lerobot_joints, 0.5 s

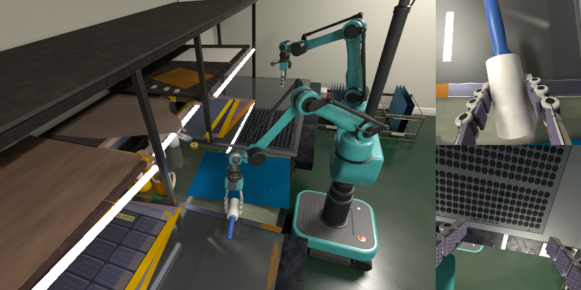R joints 24 14 113 0 90 -24, 478 -379 313, 0 0 -100, 0 -100 0, 116. L joints 30 59 138 -26 81 71, 548 608 66, -8 45 -89, 99 17 0, 49. Torso joints 186. Camera 267 1329 1013, 34 -74 -58, -93 -35 -9
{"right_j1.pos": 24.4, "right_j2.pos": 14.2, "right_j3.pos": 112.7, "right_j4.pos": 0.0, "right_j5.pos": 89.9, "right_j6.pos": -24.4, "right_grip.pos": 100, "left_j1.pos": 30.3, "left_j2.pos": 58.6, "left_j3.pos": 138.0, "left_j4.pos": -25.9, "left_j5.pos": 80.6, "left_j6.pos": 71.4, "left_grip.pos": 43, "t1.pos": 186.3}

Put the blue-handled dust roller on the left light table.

{"right_j1.pos": 24.4, "right_j2.pos": 14.2, "right_j3.pos": 112.7, "right_j4.pos": 0.0, "right_j5.pos": 89.9, "right_j6.pos": -24.4, "right_grip.pos": 100, "left_j1.pos": 41.2, "left_j2.pos": 66.4, "left_j3.pos": 128.5, "left_j4.pos": -24.2, "left_j5.pos": 75.7, "left_j6.pos": 61.5, "left_grip.pos": 38, "t1.pos": 186.3}
